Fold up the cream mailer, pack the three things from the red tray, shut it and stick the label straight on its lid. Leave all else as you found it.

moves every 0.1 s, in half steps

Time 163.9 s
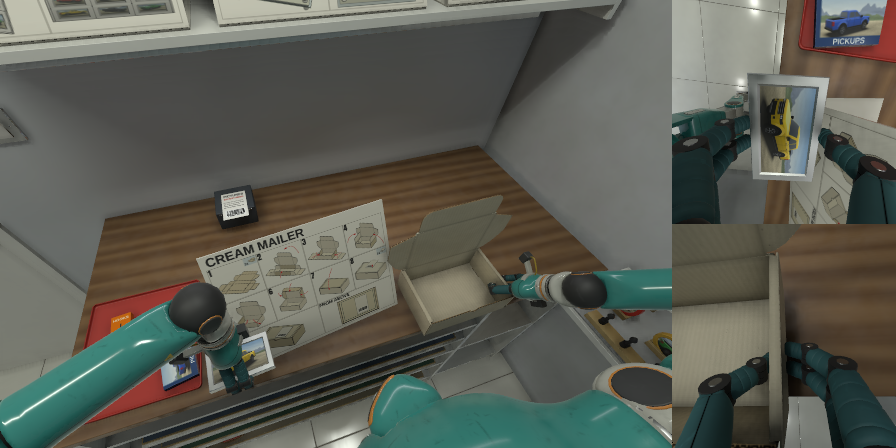C549 R610683350479583552595504532003t500487643i512507644m488507645e669584289 L454658294499600500463500593069t500545646i512458647m488458647e403598240

L620498539499502498500
L620498539e551532636
L622496538499502498500e565522632
L622496538e577516624
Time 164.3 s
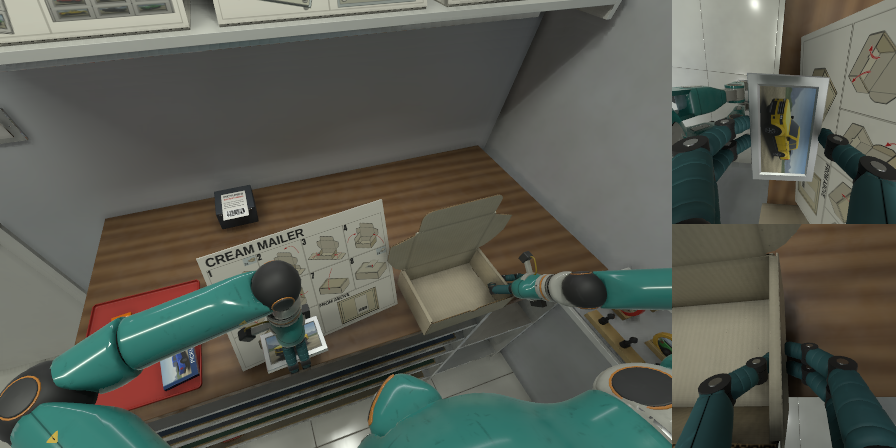C549 R610682350479583552595504532003t500487643i512507644m488507645e669584290 L480657303500600500465500594069t500545646i512458647m488458647e414606270

L619498538
L617498539502502499500
L620498539
L618500541501502497500
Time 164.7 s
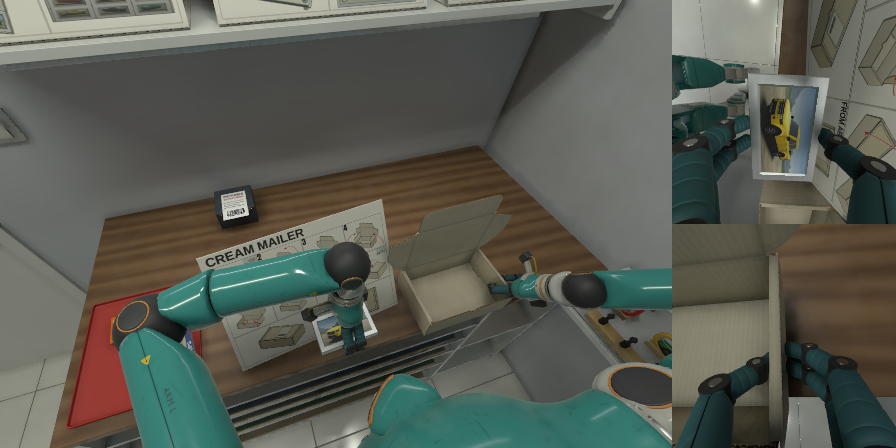C549 R610683350479583552595504532003t500487643i512507644m488507645e669584290 L506657312500600500466500594069t500545646i512458647m488458647e435608293

L617502542499504498500
L618502543
L616502544502502499500
L616504544502502499500
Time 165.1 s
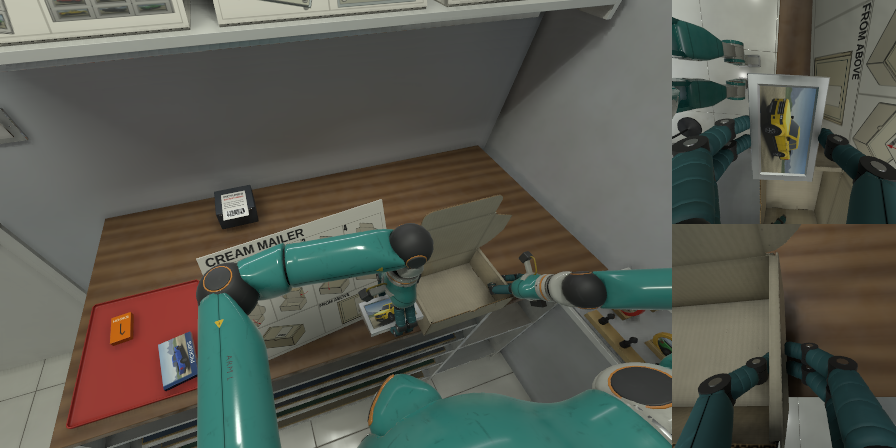C549 R610683350479583552595504532003t500487643i512507644m488507645e669584290 L531657321500600499467501595069t500545646i512458647m488458647e460608305

Ri500483492 L613504544502502499500
L608504547502502499500
L594508551502502499500
L581510553502502499500
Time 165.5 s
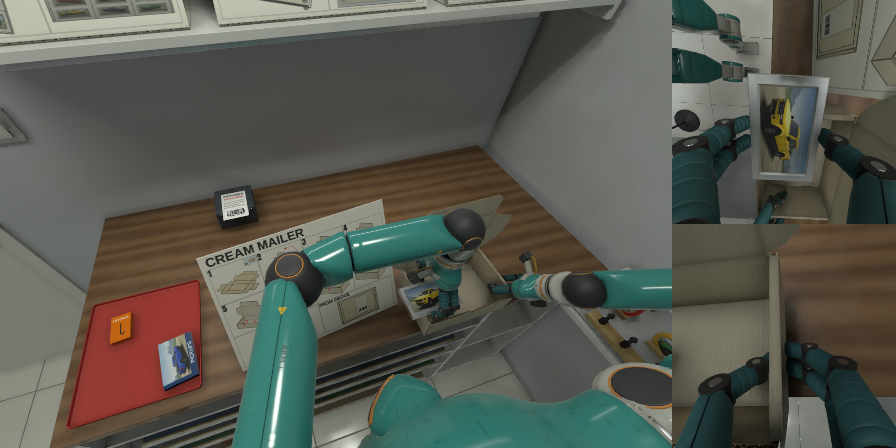C549 R610683350479583552595504532003t500487643i512507645m488507645e669584290 L555659332499600499469501595069t500545646i512458647m488458647e485606309

L572514554
L568518551
L564528545502502499500
L554534537
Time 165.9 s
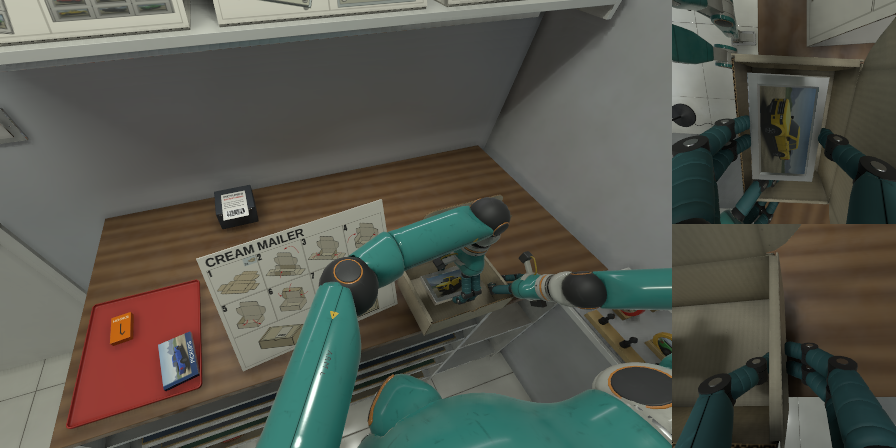C549 R610683350479583552595504532003t500487643i512507645m488507645e669584290 L570663342499600499469501595069t500545646i512458647m488458647e506607305

L531522523
L509506511
hold
hold
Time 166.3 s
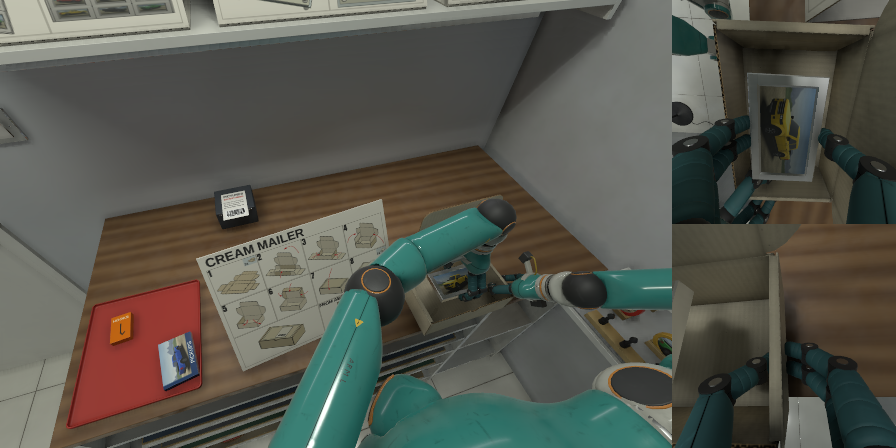C549 R610683350479583552595504532003t500487643i512507645m488507645e669584289 L574666345500600500470500595069t500545646i512458647m488458647e513608303

L498500501502500499500
L500500500
L500514500
L499538503
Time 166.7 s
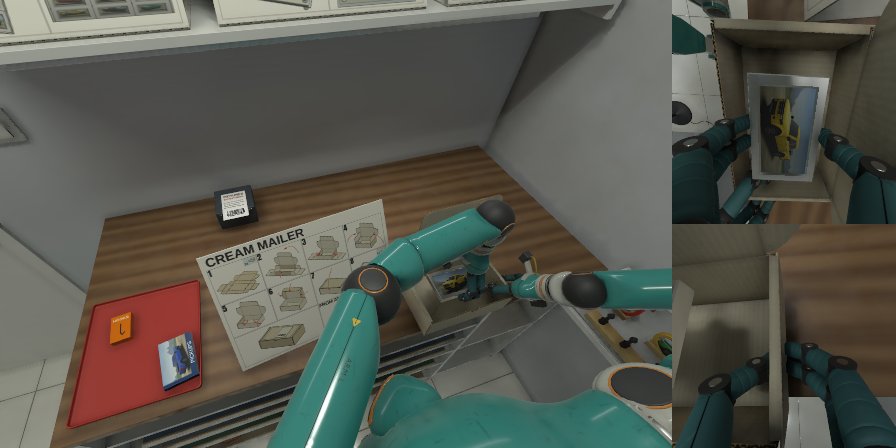C549 R610683350479583552595504532003t500487643i512507645m488507645e669584289 L574667345500600500470500595069t500545646i512458647m488458647e513608303

L498556504
L498562504
L498554504
L498544501
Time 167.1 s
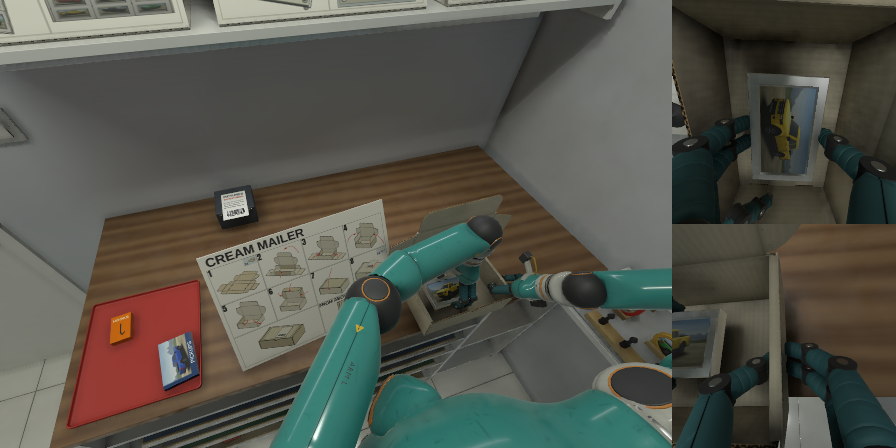C549 R610683350479583552595504532003t500487643i512507645m488507645e669584289 L574680346500600500470500595069t500545646i512458647m488458647e514615302

L500534500
L500524500
L500516500t500489499i500509499m500509499
Lt500501500i500500501m500501500
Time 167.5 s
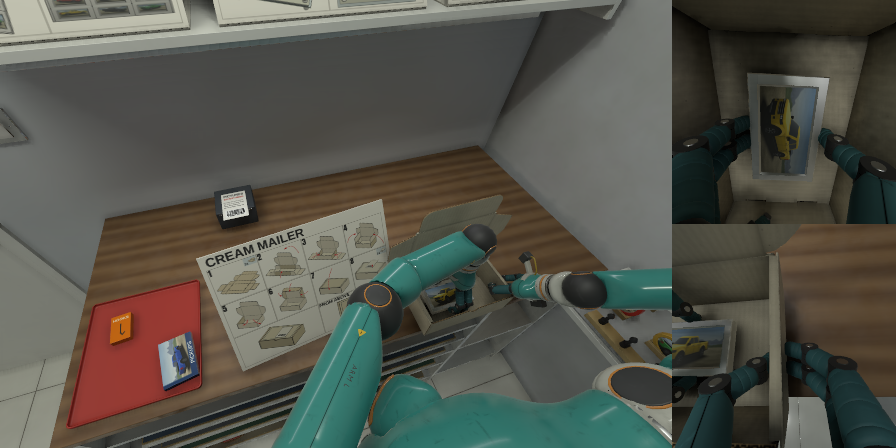C549 R610683350479583552595504532003t500487643i512507645m488507645e669584289 L574686346500600500470500595069t500545646i512458647m488458647e515618301

Lt500501500i500498500m500498500
Lt500502500i500497500m500497500
Lt500503500i500496500m500496500
L500500500t500506500i500493500m500493500
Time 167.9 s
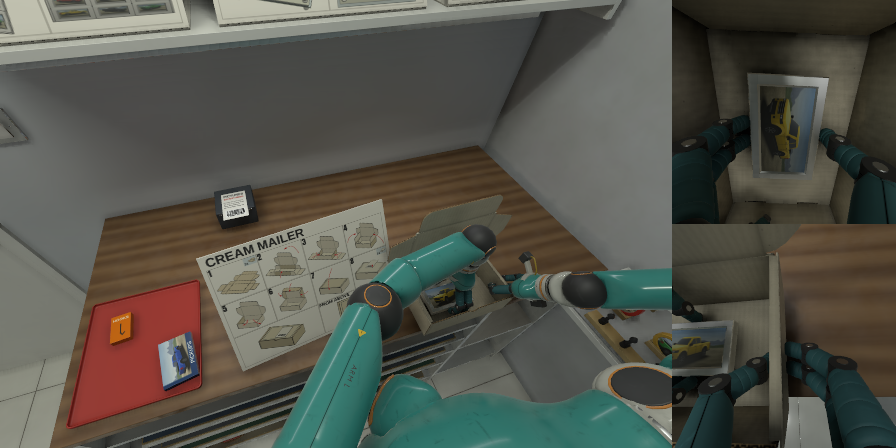C549 R610683350479583552595504532003t500487643i512507645m488507645e669584289 L574686346500600500470500595075t500548646i512455647m488455647e515618301

Lt500505500
Lt500502500
hold
hold
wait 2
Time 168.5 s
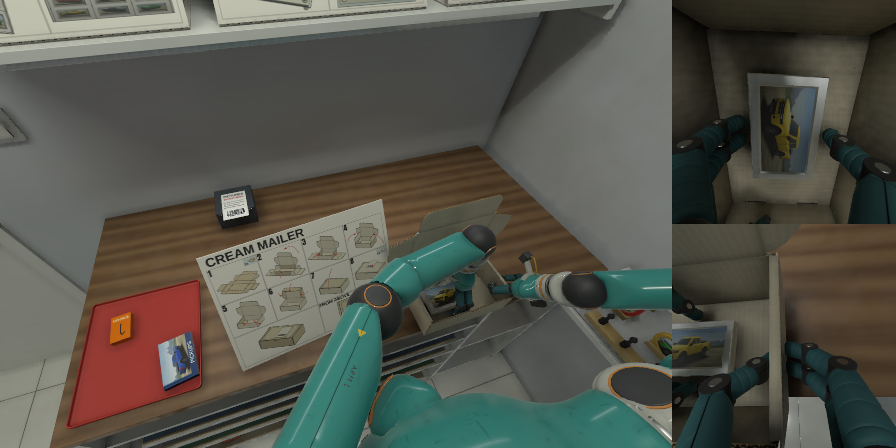C549 R610683350479583552595504532003t500487643i512507645m488507645e669584290 L574686346500600500470500595085t500552646i512450647m488450647e515618301

L500464500
L501428502
L499412503
L498418497
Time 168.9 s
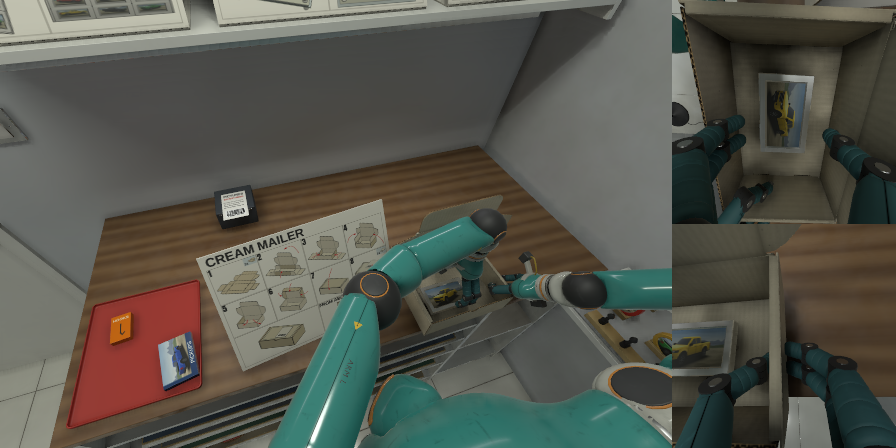C549 R610683350479583552595504532003t500487643i512507645m488507645e669584289 L574671346500600501470499595085t500552646i512449647m488450647e513611303

L478432483498504501500
L455448467498510501500
L432462453500514500500e396496526
L420472445499514498500
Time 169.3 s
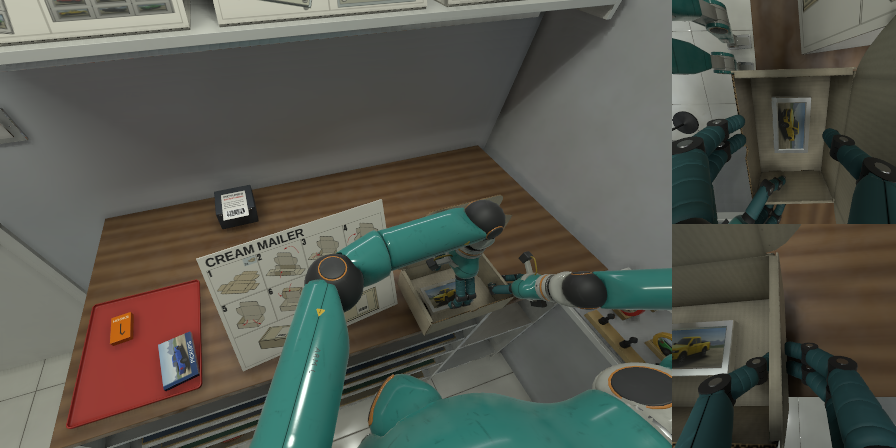C549 R610683350479583552595504532003t500487643i512507645m488507645e669584289 L563660338500600501477499597085t500552646i512449647m488450647e498606307

L407482441497516499500
L397488440498520501500
L389492445498526501500
L383496451498530501500
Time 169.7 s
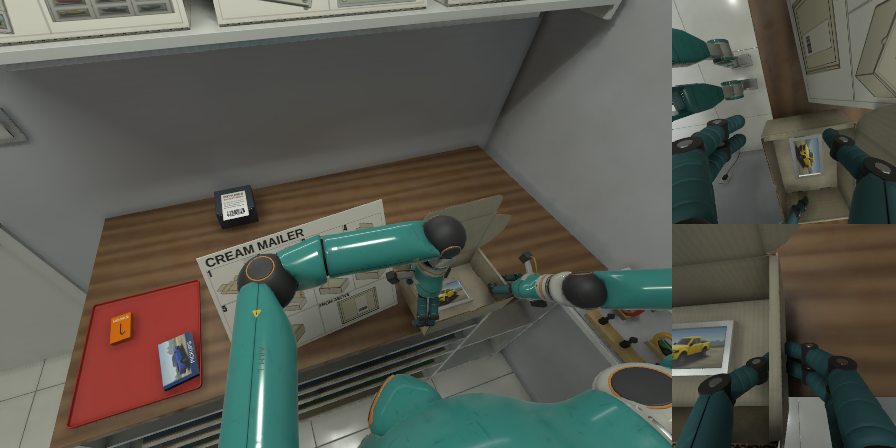C549 R610683350479583552595504532003t500487643i512507645m488507645e669584289 L540658325500600501494499600085t500552646i512449647m488450647e472607308

L381498455498534501500
L381498455498534501500
L381498455498534501500
L384498456498534501500
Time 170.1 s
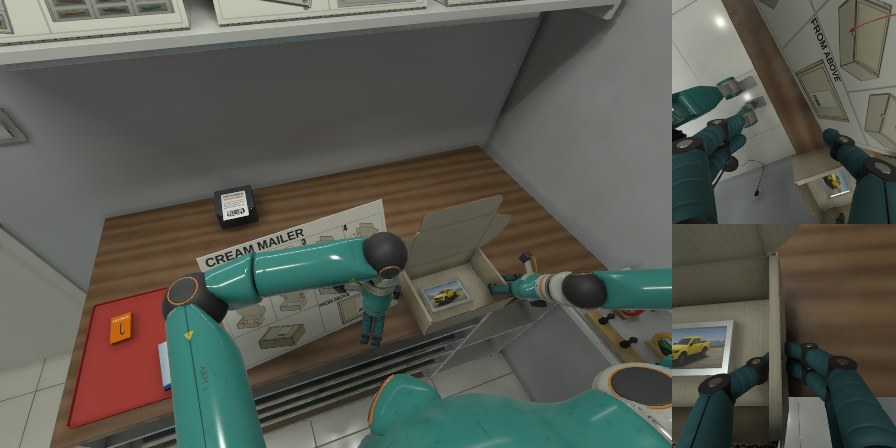C549 R610683350479583552595504532003t500487643i512507645m488507645e669584289 L514657315500600501519499598085t500552646i512449647m488450647e446608299

L383500458498532501500
L381502462498528501500
L380504461498526501500
L380504461498526501500
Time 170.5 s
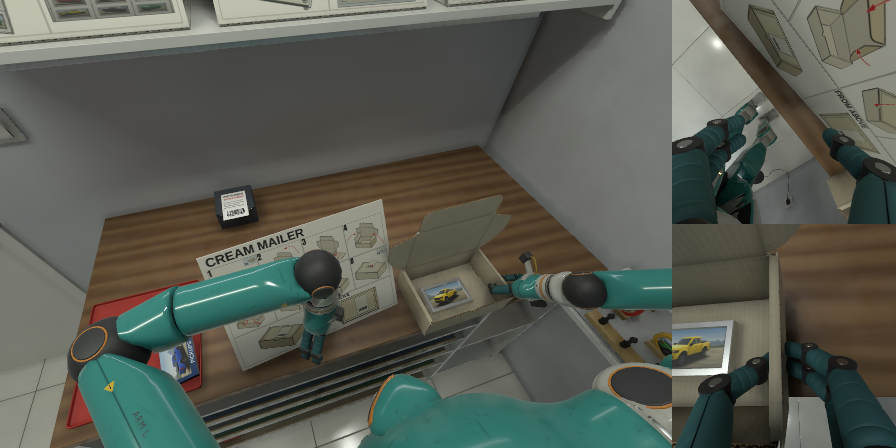C549 R610683350479583552595504532003t500487643i512507645m488507645e669584289 L489657306500600501540499592085t500552646i512449647m488450647e422608281

L381502462498526501500
L381502462498526501500
L381504462501528502500
L380504461501528502500i500501500
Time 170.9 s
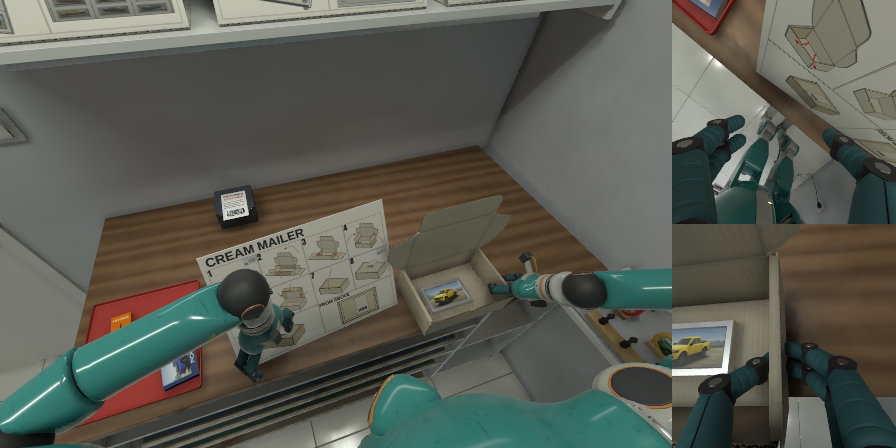C549 R610683350479583552595504532003t500487643i512507645m488507645e669584289 L463658298500600501557499582085t500552646i512449647m488450647e406604254

L382502459498526501500
L380502465498526501500
L381504474501528502500
L383508487501528502500
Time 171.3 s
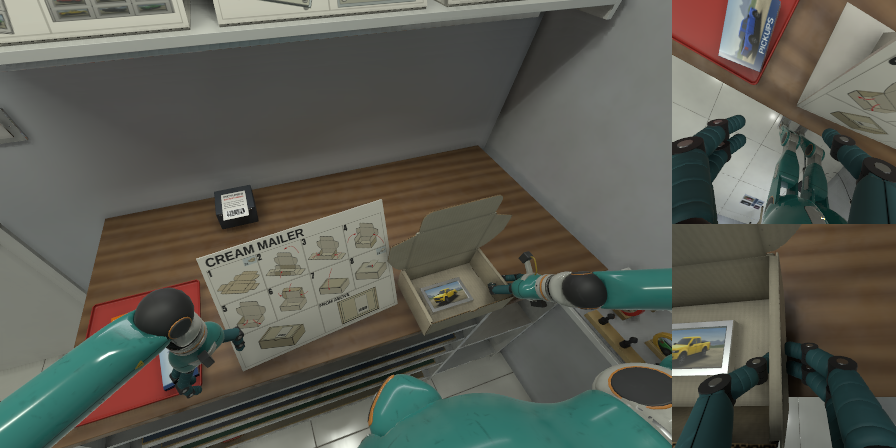C549 R610683350479583552595504532003t500487643i512507645m488507645e669584289 L437659291500600500572500569085t500551646i512450647m488450647e403594227

L388514517501530502500
L390520544501530502500e497506507
L394524556499530503500
L401526556499528503500
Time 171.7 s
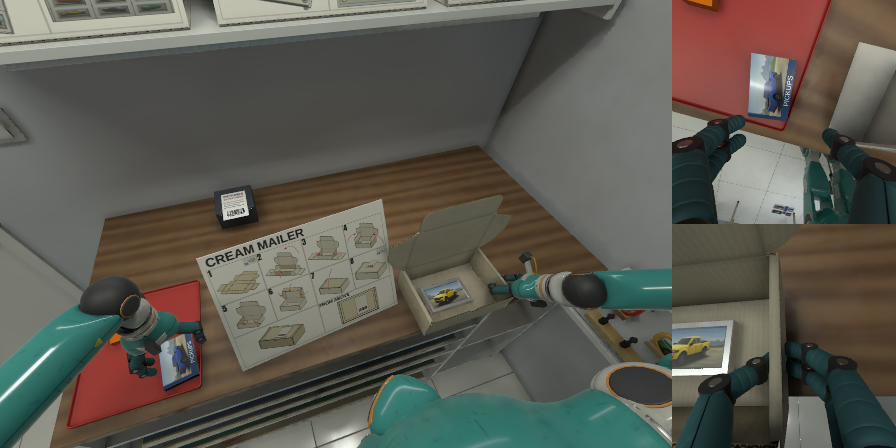C549 R610683350479583552595504532003t500487643i512507645m488507645e669584289 L413663300501600500586500552085t500552646i512450647m488450647e403594226

L419536552501520502500
L443544544501512502500
L471530528
hold
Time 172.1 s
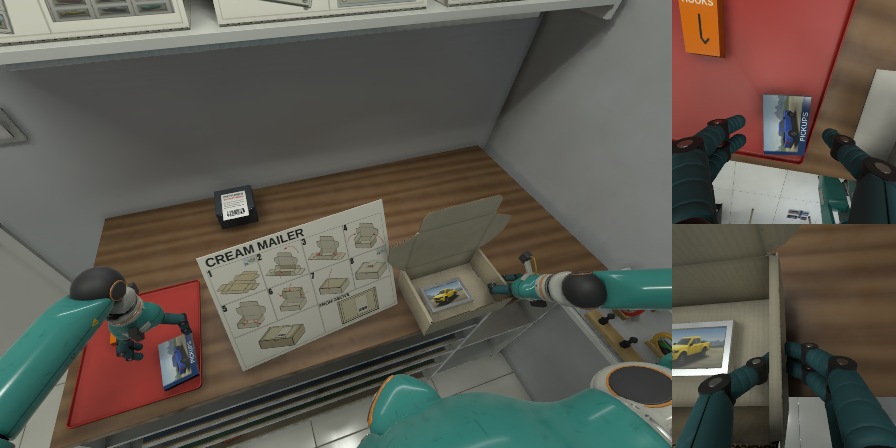C549 R610683350479583552595504532003t500487643i512507645m488507645e669584289 L402670307500600500589500545085t500552646i512450647m488450647e402602233

L501500502
hold
L502506499
L503526498
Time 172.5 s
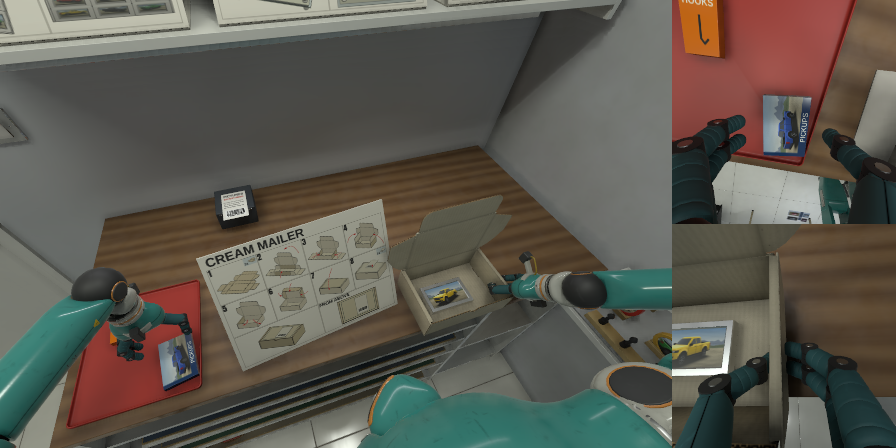C549 R610683350479583552595504532003t500487643i512507645m488507645e669584289 L403670307500600500589500545085t500552646i512450647m488450647e402602233

L504548495500498500500
L504552495
L503544498
L502538499
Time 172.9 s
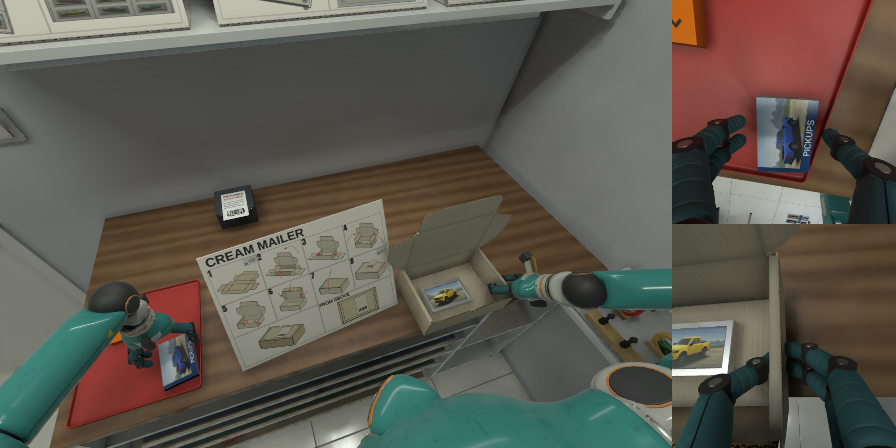C549 R610683350479583552595504532003t500487643i512507645m488507645e669584289 L403681306500600500589500546085t500552646i512450647m488450647e402605234

L501532497
L495520496
L488506496
L484504494t500499500
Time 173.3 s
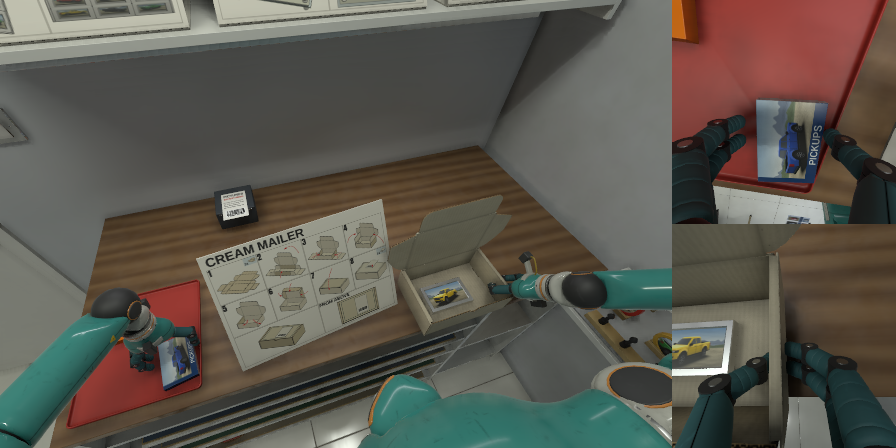C549 R610683350479583552595504532003t500487643i512507645m488507645e669584289 L402684306500600501589500546086t500553645i512450647m488450647e402607234

L485504491
L491506494t500498500
L497508499t500499500
L500508500
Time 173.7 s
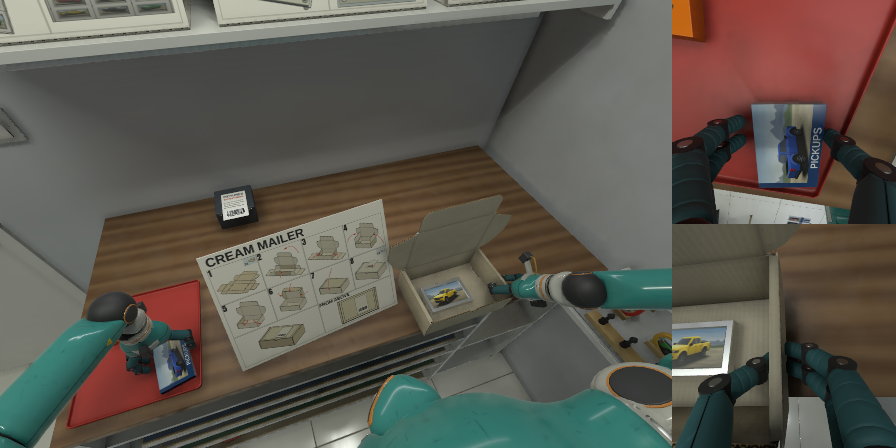C549 R610683350479583552595504532003t500487643i512507645m488507645e669584289 L400686305500600500589500546085t500551645i512450647m488450647e402607233

hold
hold
Lt500496500i500504500m500504500
Lt500488500i500512500m500512500
Lm500512500
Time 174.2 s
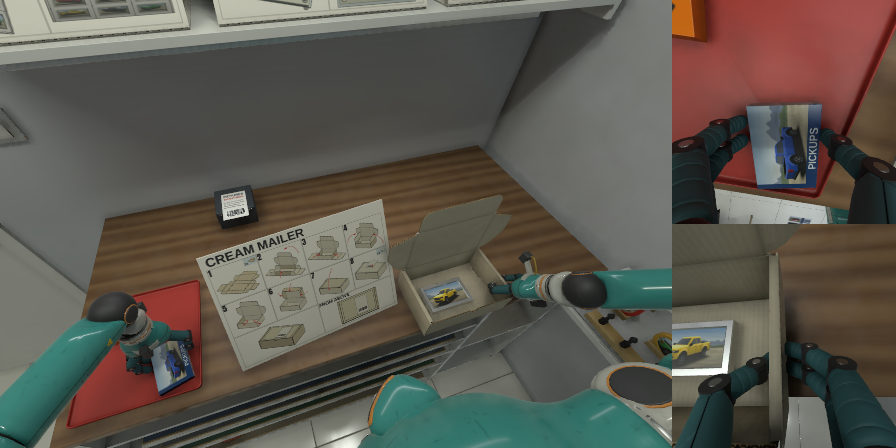C549 R610683350479583552595504532003t500487643i512507645m488507645e669584289 L400686304499600500589501546074t500545646i512454647m488455646e402607233

Lt500491500m500505500
Lt500504500i500501500
Lt500496500i500506500m500506500
Lt500488499i500513499m500512499
Lt500481498i500516499m500516499
hold
Lt500479497i500519498m500517498
Lm500518498
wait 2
L503486501
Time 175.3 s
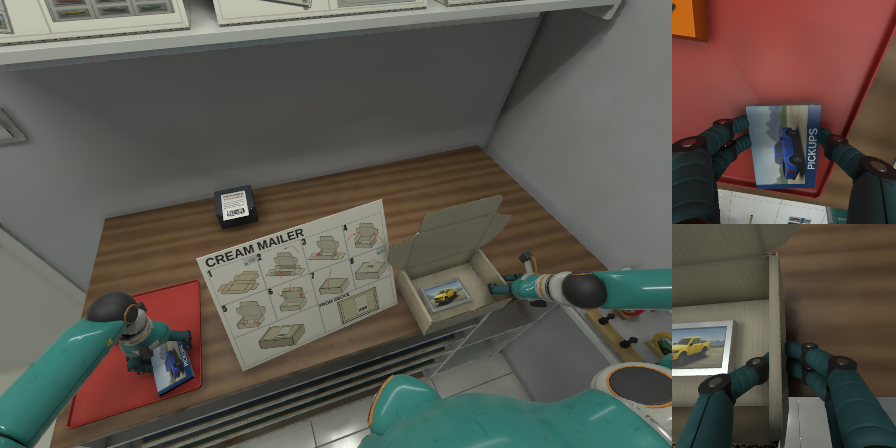C549 R610683350479583552595504532003t500487643i512507645m488507645e669584289 L400686304499600500589501546070t500544646i512457647m488458646e402607233

L503468501
L499456503
L503454501
L519440488499498498500
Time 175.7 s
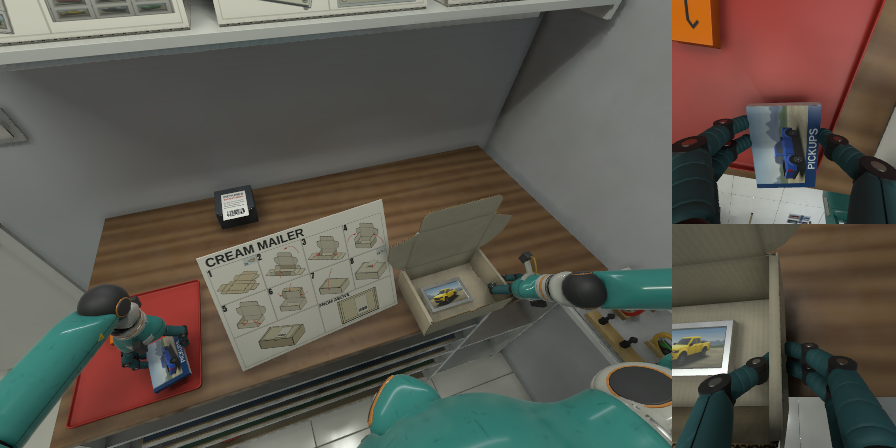C549 R610683350479583552595504532003t500487643i512507645m488507645e669584289 L400678304500600500589500546069t500544646i512457647m488459646e402604232

L540426477499494498500
L559428467500490500500
L578440462500484500500
L598458456499476498500
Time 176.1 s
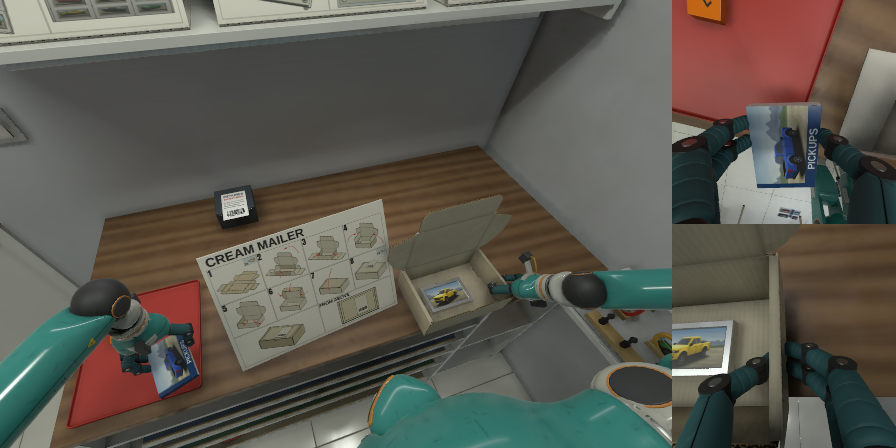C549 R610683350479583552595504532003t500487643i512507645m488507645e669584289 L413663298499600501585500552069t500544646i512457647m488459646e403595225

L614472456499470498500
L621482466499470498500
L623486485499470498500e497510540
L626492512498470497500
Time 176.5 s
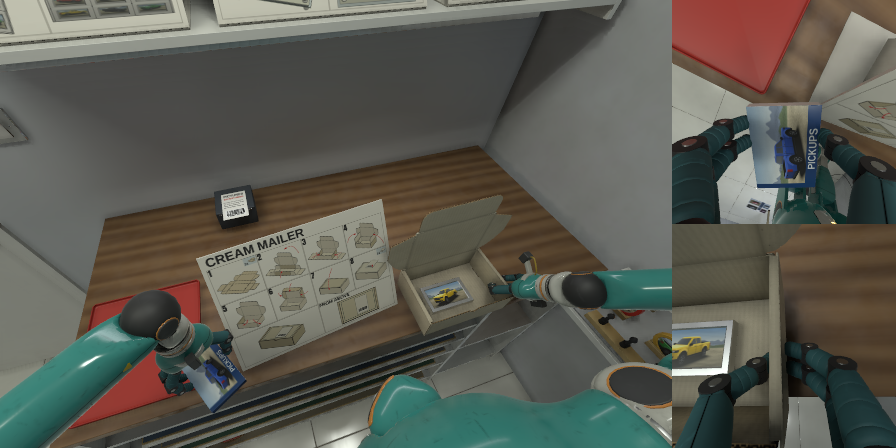C549 R610683350479583552595504532003t500487643i512507645m488507645e669584289 L438658291499600501571500570069t500544646i512457647m488459646e403593226

L628496532498472497500
L628496541499472498500
L630498543499472498500
L628498541499472498500e554536644
